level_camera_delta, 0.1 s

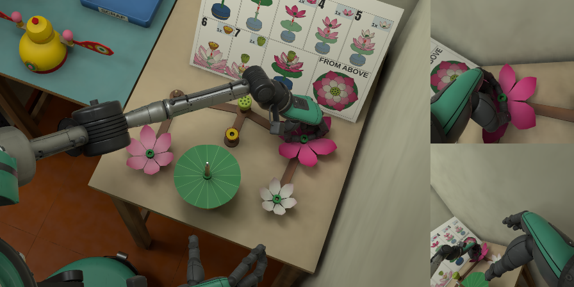R 25 1044 212, 27 45 85, 96 -18 -20, 96, tips 15 -12 123, 21 106 124, 4 106 125, -13 107 122, -28 104 102. L 209 1317 512, 5 96 -28, -99 1 -15, 6, tips 17 -31 106, 18 -61 108, 6 -44 69, -10 -40 61, -21 -39 55. Base. Camera 1343, 1 93 36, 100 -1 0

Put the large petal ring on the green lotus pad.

R500500500t500500500i500500500r500500500 L500489500500500500497t500499499i500504499m500500498r500499499l501499499 B500500500
